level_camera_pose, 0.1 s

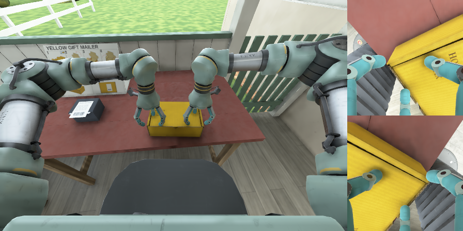R 104 411 342, 0 100 -9, 2 -9 -100, 76, tips 0 -48 146, 39 23 146, -40 23 146. L -96 411 334, 1 99 -11, -2 11 99, 69, tips 0 42 145, 37 -21 147, -37 -21 146. Base. Head 0 49. Camera 512, 0 75 66, 100 0 0
R526603335500600491502491400076t500500500i500500500m500500500 L476603333501599489498511599069t500500500i500500500m500500500 B500500500 E500500

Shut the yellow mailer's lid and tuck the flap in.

R526604335500599488502488401080t500499501i503502500m498501500 L476604334500599488498512599083t500510502i505497500m495497500 E500499
